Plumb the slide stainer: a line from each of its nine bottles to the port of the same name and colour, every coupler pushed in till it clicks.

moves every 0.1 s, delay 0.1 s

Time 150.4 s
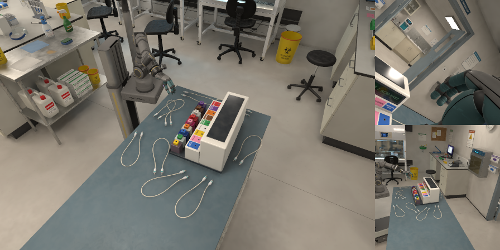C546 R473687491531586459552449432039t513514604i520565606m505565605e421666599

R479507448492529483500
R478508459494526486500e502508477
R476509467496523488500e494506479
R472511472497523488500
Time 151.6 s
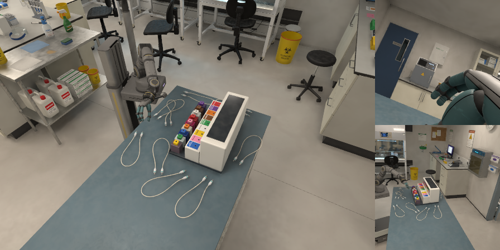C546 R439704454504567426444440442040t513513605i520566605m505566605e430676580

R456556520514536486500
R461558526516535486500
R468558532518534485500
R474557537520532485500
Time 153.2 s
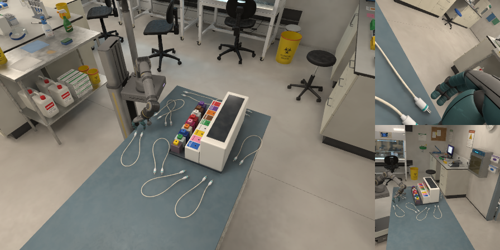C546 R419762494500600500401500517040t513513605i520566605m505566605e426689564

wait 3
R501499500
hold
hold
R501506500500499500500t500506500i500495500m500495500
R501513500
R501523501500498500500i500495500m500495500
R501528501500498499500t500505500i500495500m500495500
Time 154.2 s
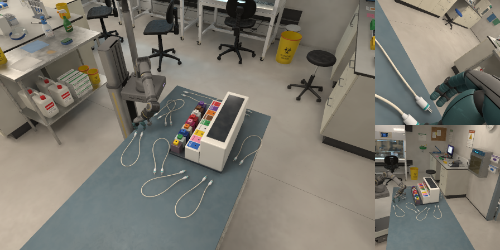C546 R419763494500600500401500516033t513516605i520562605m505562605e427689563

R501527501500498499500t500504500i500495500m500495500
R501523500t500501500i500499500m500499500
R501514500500499500500t500507499i500497500m500496499
Rt500501500i500499500m500499500
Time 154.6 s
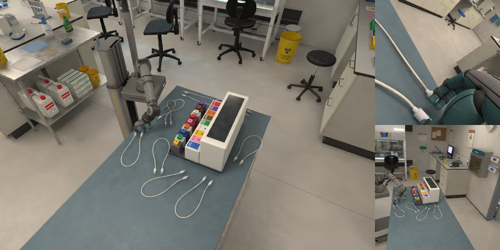C546 R419772494501600500401501514024t513521605i520557605m505557605e427691561

Rt500507498i500496499m500496499
Rt500499500i501500500m500501500
Ri500501500m500501500
hold
R500501500
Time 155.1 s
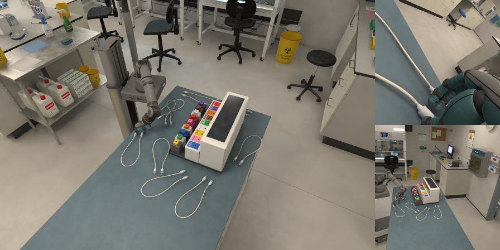C546 R420774494501600500401501513020t513524604i520556605m505556605e427692561

R500503500
R500505500
R500505500
R500506500
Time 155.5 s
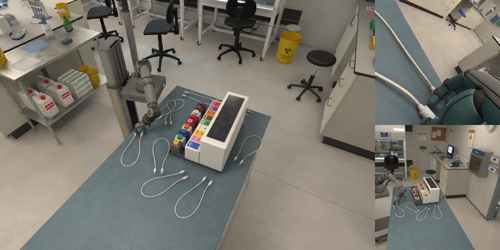C546 R420774494501600500401501513021t513523604i520556605m505556605e427692561

R501506500
R501506500
R501505500
R501505500
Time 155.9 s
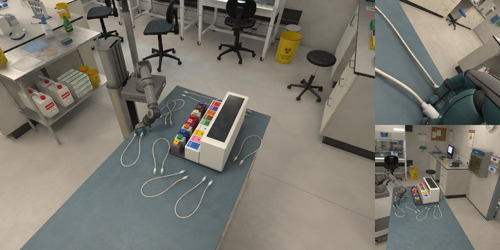C546 R420777494500600500401500513021t513523604i520556605m505556605e427693560

R500500500
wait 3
Rt500499501i500500501
hold
Rt500500501
R501500501t500506500i500495500m500496500
R501501501i500494500
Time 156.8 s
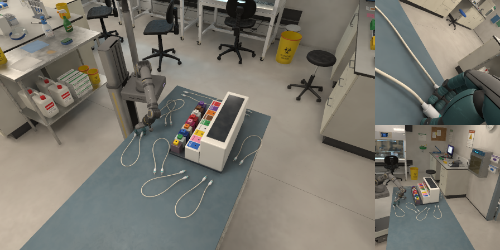C546 R419777494501600500401501513021t513523605i520555606m505556605e427693560

Rt500507499i500493499m500496500
Rt500507499i500493499m500496500
Rt500501499i500498499m500496500
Rt500502499m501500500
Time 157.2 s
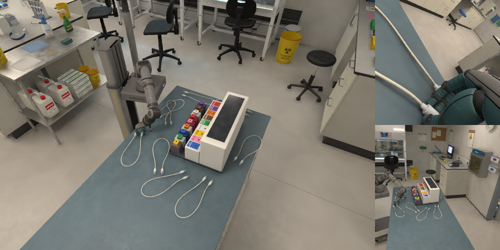C546 R420777494501600500401501513011t513527605i520550606m505552605e427693560

Rt501509498i499496499m500498499
Rt501515496i499493498m500495498
Rt502518494i498491497m499493497
hold
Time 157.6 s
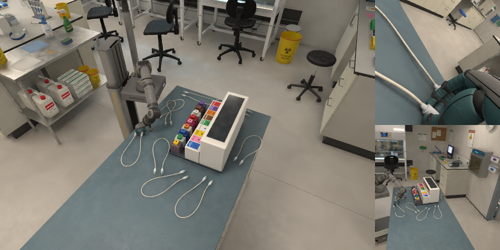C546 R420777494501600500401501513009t513528605i520550606m506551605e427693560

Rt502517494i498490497m499492497
hold
hold
hold
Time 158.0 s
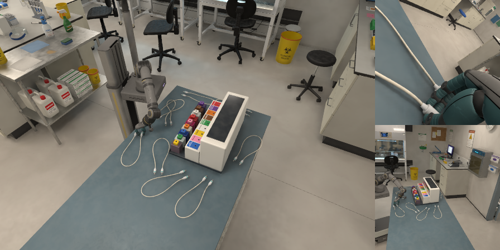C546 R419777494500600500401500513008t512529605i520549606m505551605e427693560

R500496500
R501490500
R500479500
R501468500
R500458501
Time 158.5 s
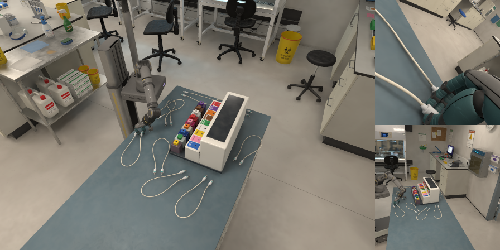C546 R419775494500600500401500513009t512529605i520549606m505551605e427692561

R501451500
R500443500
R500437500
R500430500
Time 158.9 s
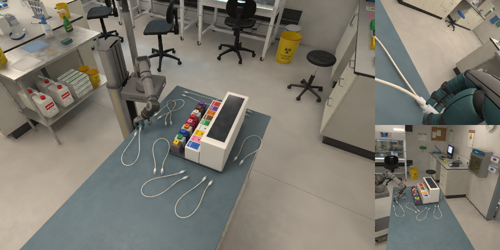C546 R420760494501600500401501513009t512529605i520549606m505551605e426687565

R500426500499500500500
R500424496494500501500
R499423493489500501500
R499422487481500502500
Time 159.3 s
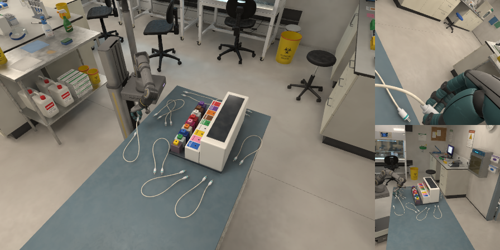C546 R419737494501600498401501513009t512529605i520549606m505551605e424683569

R498421484474500502500
R497420482469500502500
R497419483467499501500
R497418485467499501500
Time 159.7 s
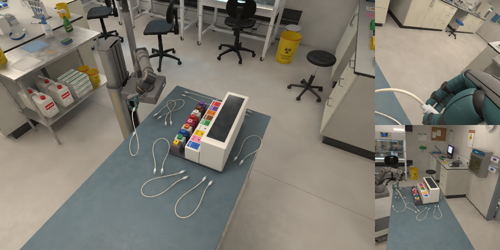C546 R418712488499597474401502513009t512529605i520549606m505551605e423678574

R498418488467498501500
R498418491468497502500
R498418493468496502500
R499418496469495503500
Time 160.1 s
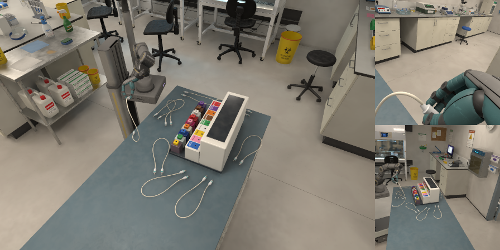C546 R417686483499581442401505510009t512529605i520549606m505551605e422674580

R500418499469495503500
R502418502470494503500
R504420507471493504500
R511427516475493503500
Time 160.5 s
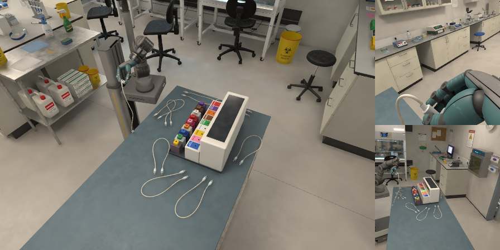C546 R417662481500561420400505503009t512529605i520549606m505551605e421671585

R518435527481494502500
R528447542488495499500
R535457553494495497500
R538466563498494494500
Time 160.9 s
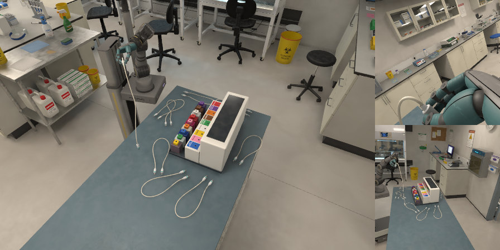C546 R422636488506537407400502495009t512529605i520549606m505551605e421669591

R538473569501493492500
R536478572503491491500
R535483574505489490500
R534487575507486489500
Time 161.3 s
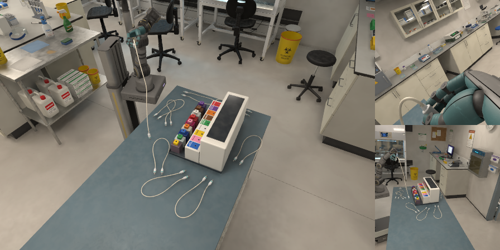C546 R432627506513534407401508489008t512529605i520549606m505551605e420666600

R534492575509483488500
R536496574510479487500
R538501572511476488500
R542504570512473489500
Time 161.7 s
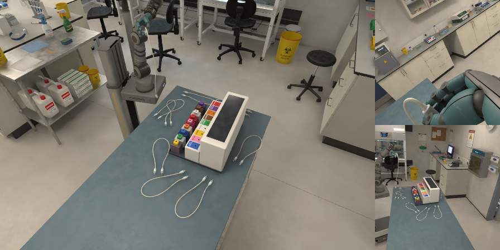C546 R445622533535538414407523472008t512529605i520549606m505551605e417665608

R545506568511470491500
R548507565510469492500
R550507564509468493500
R550507564508469494500
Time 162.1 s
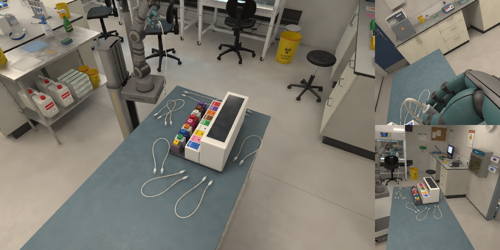C546 R457623553559541431420536452008t512529605i520549606m505550605e413664614

R550507565507469495500
R548507567505470496500
R547507568504471496500
R544507570504472497500
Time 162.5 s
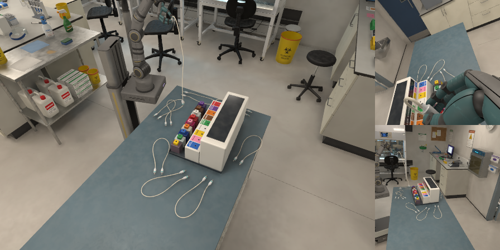C546 R473625575581541457442545432008t512529605i520549606m505550605e412665616

R540508572504473497500
R537508574504474497500
R533509576504474496500
R528510577504475497500
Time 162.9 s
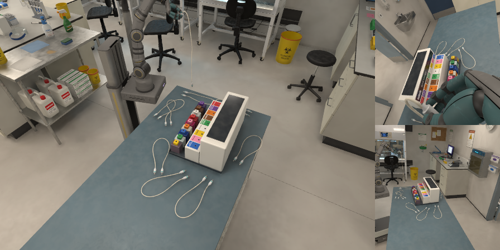C546 R487627598591538485466549420008t512529605i520549606m505550605e412665617

R525512578504475497500
R520513579504476498500
R517514580504476498500t503516494i498489496m500492496
R512515581505477498500
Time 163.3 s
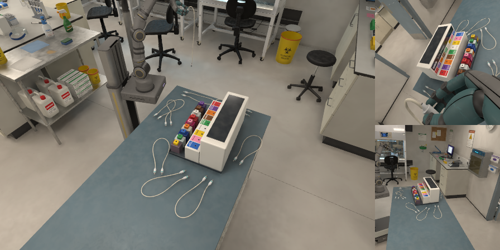C546 R496631627593534514493553416008t512529605i520549606m505550605e414665618

R508516580506478499500
R504517578506479499500
R501517573506480500500
R499514559505484500500
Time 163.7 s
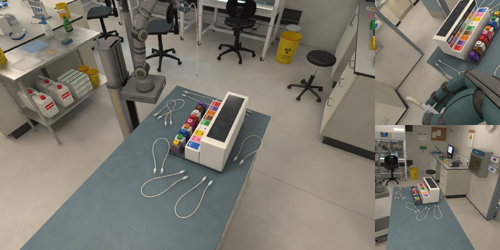C546 R498636653587531537514558419008t513528605i520549606m506550605e417665619

R498511543504488501500
R499506524
hold
hold
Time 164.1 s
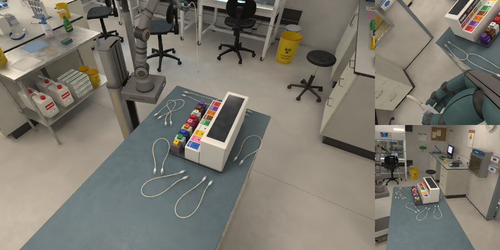C546 R498640670581530551525561425008t513528605i520549606m506550605e421666620

R501500499500499500500
hold
hold
hold
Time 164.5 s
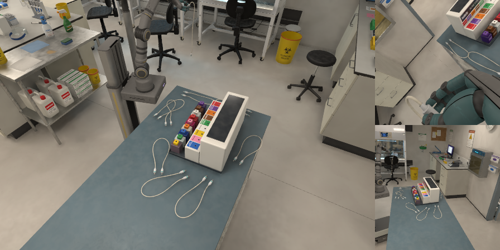C546 R498640672580530552526561425008t513528605i520549606m506550605e421666620

hold
B499499500
B497496498
B493489496
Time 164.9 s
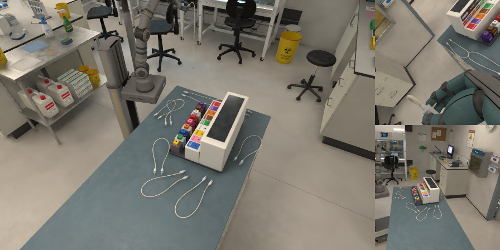C546 R498640672580530553526561425008t513528605i520549606m506550605e421666620

B487481493
B481474490
B476467487
B472461485
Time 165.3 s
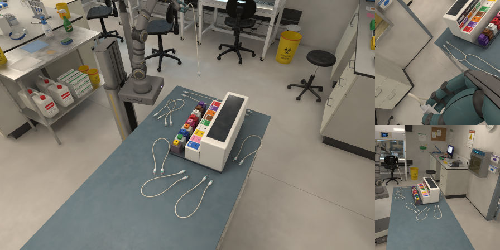C546 R493640664581530551525561425008t513528605i520549606m506550605e415666614

B469455482
B465451480
B461446479
B458443478
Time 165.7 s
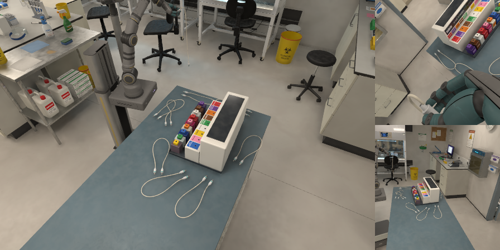C546 R480640646583530547521561424008t513528605i520549606m506550605e399666600

B457440476
B455438475
B454437475
B454437476
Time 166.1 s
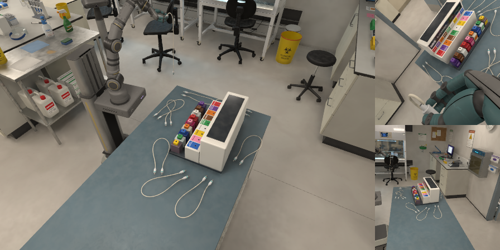C546 R459640622586530542516561423008t513528605i520549606m506550605e376666581

B456438476
B457440476
B458442477
B460446479
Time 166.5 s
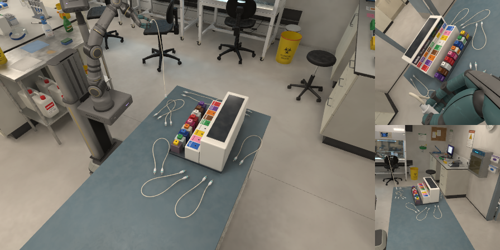C546 R436640598588530536511561422008t513528605i520549606m506550605e351666563

B464450480
B468455482
B472460484
B476466487
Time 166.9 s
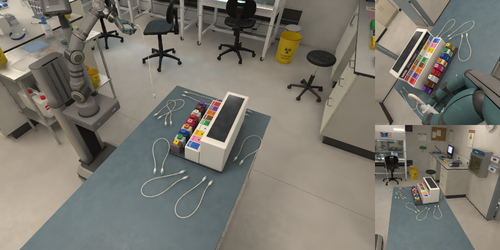C546 R416640580590530531507561421008t513528605i520549606m506550605e329666549

B481473490
B486480493
B491488495
hold
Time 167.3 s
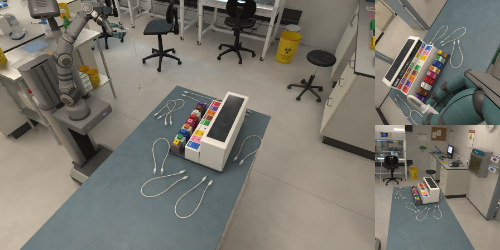C546 R405640570591530528505561421008t513528605i520549606m506550605e316666542

hold
Rm499494497
hold
hold
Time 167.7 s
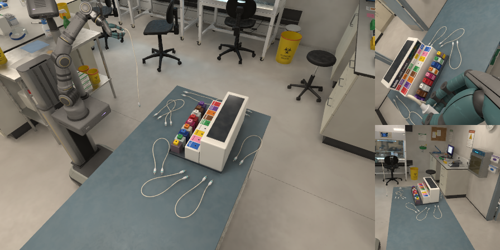C546 R403640569591530528504561421008t513528605i520549606m505550605e315666541

hold
hold
hold
hold
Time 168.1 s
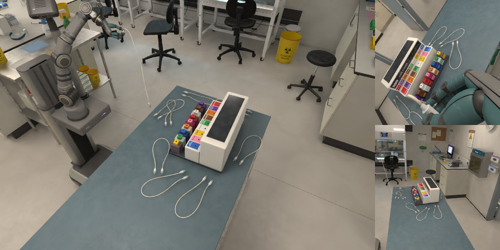C546 R403640569591530528504561421008t513528605i520549606m505550605e315666541

hold
hold
hold
hold
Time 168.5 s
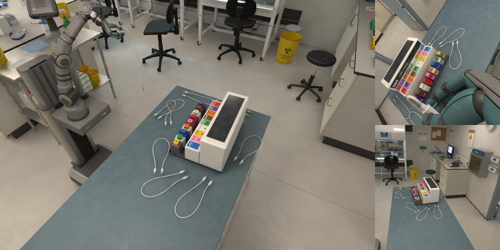C546 R403640569591530528504561421008t513528605i520549606m505550605e315666541

hold
hold
hold
hold
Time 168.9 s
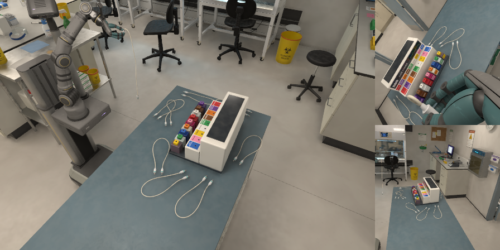C546 R403640569591530528504561421008t513528605i520549606m505550605e315666541

hold
hold
hold
hold
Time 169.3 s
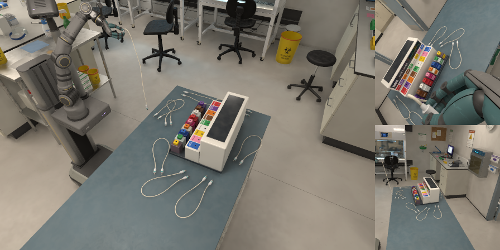C546 R403640569591530528504561421008t513528605i520549606m505550605e315666541

hold
hold
hold
hold
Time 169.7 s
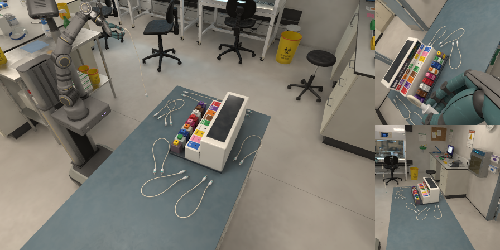C546 R403640569591530528504561421008t513528605i520549606m505550605e315666541

hold
R501501498
R506506495497501500500t501516495m500494498
R513513492494502499500
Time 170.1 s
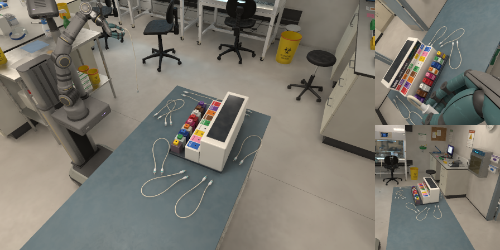C546 R403640569591530528504561421008t513528605i520549606m505550605e315666541

R522527489490503498500
R527542486488503498500
R521556490492502499500
R510564495499501500500
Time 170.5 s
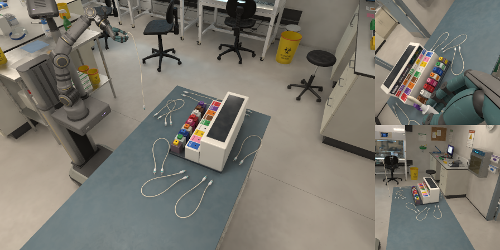C546 R409647566593530523503554416009t512528605i520549606m505550605e312665541

R494563500507503502500
R483557499512507504500
R476548488511516507500t503517494
R474541474509525509500
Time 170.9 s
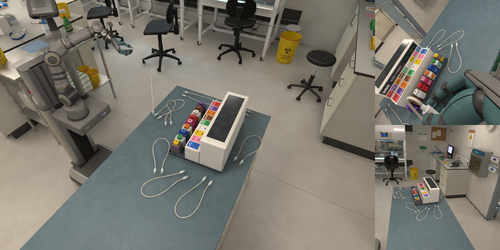C546 R411664566593530521501554416009t512528605i520548606m505550605e300665545

R475536461505532511500
R476533454503536512500
R477531451501538513500
R477531450501539513500
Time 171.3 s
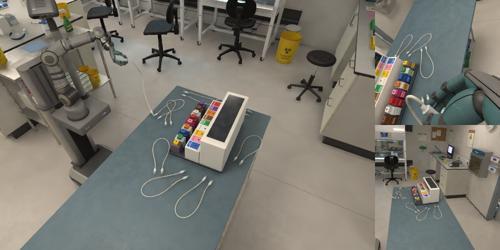C546 R402680555592539495470561426009t512528605i520549606m505550605e297665546

R478531449500539513500
R479531448500539513500
R483531448500537512500
R488531447500534510500
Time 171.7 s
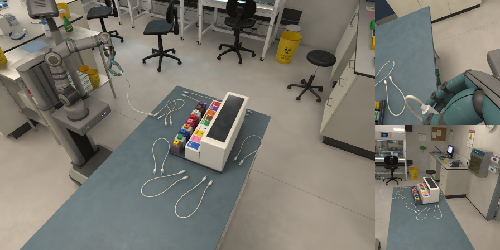C546 R394690539576551460435555447009t512528605i520549606m505550605e304665543

R501532447498525507500
R516533447496515503500
R533533447494505499500
R545534447493497496500
